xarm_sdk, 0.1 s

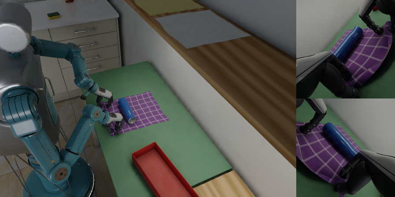R 423 -142 15, 2 0 -100, 99 15 3, 21, tips 15 10 124, 21 46 124, 4 48 124. L 420 42 14, 2 -1 -100, -97 24 -2, 29, tips 15 -3 124, 21 -48 125, 4 -47 125. Base. Camera 274 -910 938, 29 68 -68, 92 -38 1
right.set_servo_cartesian([422.8, -141.8, 14.8, 178.6, 0.0, 98.5])
right.set_gripper_position(188)
right.move_thumb(15.0, 10.3, 124.2)
right.move_index(21.1, 45.6, 124.0)
right.move_middle(4.3, 47.5, 124.4)
left.set_servo_cartesian([420.2, 42.4, 14.2, -178.9, -0.1, -104.2])
left.set_gripper_position(260)
left.move_thumb(15.1, -3.3, 124.0)
left.move_index(20.8, -48.2, 124.9)
left.move_middle(4.2, -47.1, 124.6)
base.move(0.0, 0.0, 0.0)

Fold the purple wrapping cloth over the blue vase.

right.set_servo_cartesian([424.1, -142.0, 14.3, 178.5, 0.0, 98.5])
right.set_gripper_position(0)
right.move_thumb(18.0, 47.9, 116.1)
right.move_index(18.2, 27.9, 114.7)
right.move_middle(5.2, 37.7, 119.4)
left.set_servo_cartesian([422.0, 42.3, 13.1, -178.7, 0.0, -104.0])
left.set_gripper_position(137)
left.move_thumb(15.6, -19.9, 123.5)
left.move_index(20.3, -43.3, 122.9)
left.move_middle(4.2, -44.7, 123.6)
base.move(0.0, 0.1, 0.0)
